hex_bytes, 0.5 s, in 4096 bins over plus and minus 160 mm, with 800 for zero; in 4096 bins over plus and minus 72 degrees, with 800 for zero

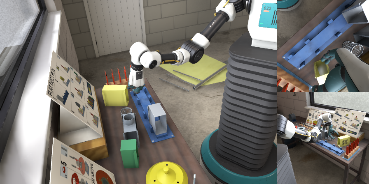R -84 595 978, -42 59 69, 18 80 -57, 70, tips 15 4 125, 24 89 126, 6 89 125, -10 40 66, -22 39 60. Base. Camera 1521, -6 56 83, 99 10 0

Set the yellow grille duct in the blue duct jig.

6E7759890663895900451800800800800800800800800800800800800800800800800800800
